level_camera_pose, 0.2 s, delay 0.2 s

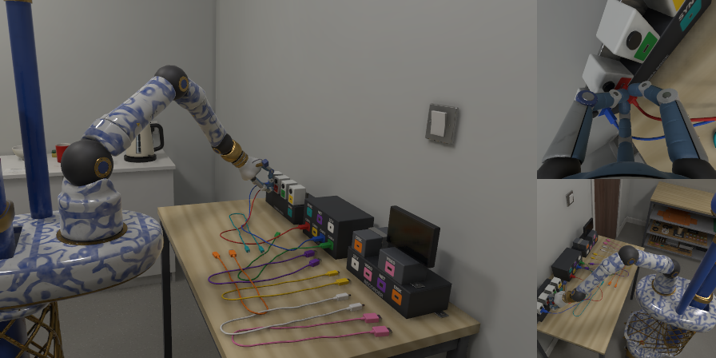R 25 455 1511, 69 67 28, -62 74 -26, 3, tips 0 -4 141, 12 4 144, -12 3 143. Base. Camera 547, 1 27 96, 100 -4 0
R506614628569567528438574474003t500500500i500500500m500500500 B500500500

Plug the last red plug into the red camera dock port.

R505614627569567528438574474000t500500499i484495492m515495493
